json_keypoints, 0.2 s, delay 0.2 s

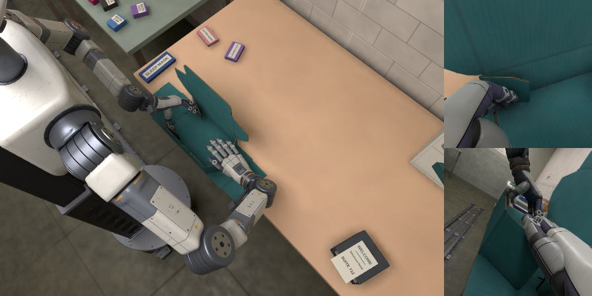R 334 -273 806, -8 50 -86, 11 86 49, 27, tips 49 106 74, 27 143 96, 4 153 102, -17 144 97, -40 120 87. L 343 -43 836, 2 -47 -88, -100 -3 0, 96, tips 19 7 123, 21 -104 125, 4 -105 125, -12 -106 121, -27 -101 104. Camera 140 -618 1933, 20 33 -92, 75 -66 -7
{"right": {"points": [344.0, -333.5, 909.1, 331.3, -293.7, 794.1, 336.4, -253.2, 817.2], "thumb": [48.9, 106.3, 73.7], "index": [26.7, 143.3, 96.4], "middle": [4.4, 153.1, 101.8], "ring": [-17.4, 144.5, 97.2], "little": [-39.6, 119.6, 87.3]}, "left": {"points": [341.2, 14.1, 941.9, 285.0, -44.1, 836.0, 401.0, -41.0, 836.3], "thumb": [18.6, 6.8, 123.4], "index": [20.9, -104.4, 124.7], "middle": [4.4, -105.1, 124.9], "ring": [-12.3, -105.9, 121.3], "little": [-27.2, -100.5, 104.3]}}

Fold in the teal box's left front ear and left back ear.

{"right": {"points": [342.5, -331.4, 894.4, 326.9, -295.3, 778.3, 333.1, -251.9, 801.5], "thumb": [52.0, 103.2, 76.8], "index": [27.5, 143.0, 96.8], "middle": [4.5, 153.9, 101.6], "ring": [-17.3, 144.9, 97.7], "little": [-42.6, 116.6, 91.3]}, "left": {"points": [341.6, 33.7, 938.3, 285.9, -30.1, 835.4, 401.9, -26.9, 836.0], "thumb": [19.0, 8.6, 123.1], "index": [20.9, -104.3, 124.5], "middle": [4.5, -105.8, 125.7], "ring": [-12.2, -106.1, 121.2], "little": [-27.9, -103.6, 102.3]}}
